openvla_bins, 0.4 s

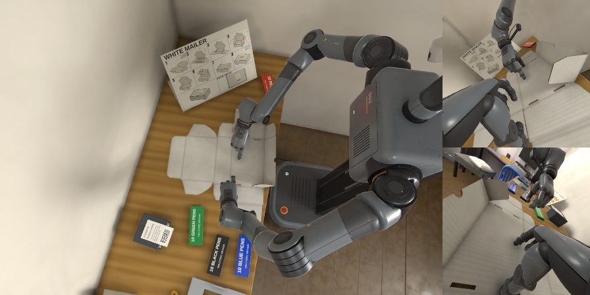R 91 0 1368, 0 35 94, -38 87 -32, 58, tips 16 -5 124, 28 95 127, 6 45 64, -14 43 57. L 42 189 1259, 0 21 98, 8 97 -21, 27, tips 17 -16 107, 27 -77 109, 6 -44 75, -13 -41 67. Base. Camera 1309, -1 -33 -94

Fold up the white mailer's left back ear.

128 128 128 128 128 128 114 128 131 128 128 126 127 128 128 128 128 128 128 98 151 157 125 127 125 73 128 128 128 128 128 128 128 128 128 128 128 128 128 128 128
